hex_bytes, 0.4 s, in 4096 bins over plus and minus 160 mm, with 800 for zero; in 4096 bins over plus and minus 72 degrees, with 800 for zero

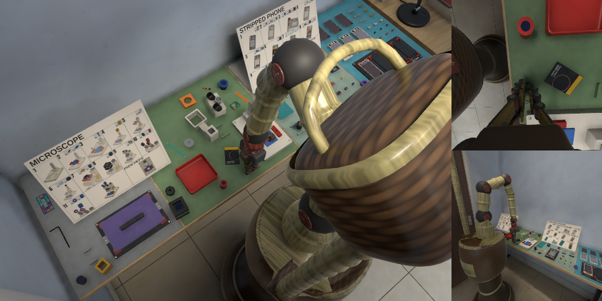R 127 1253 573, 1 100 0, -59 0 81, 7. Base. Camera 2092, 3 89 46, 100 -3 0

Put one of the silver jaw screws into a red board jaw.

76E85760780080073CF4D800800800
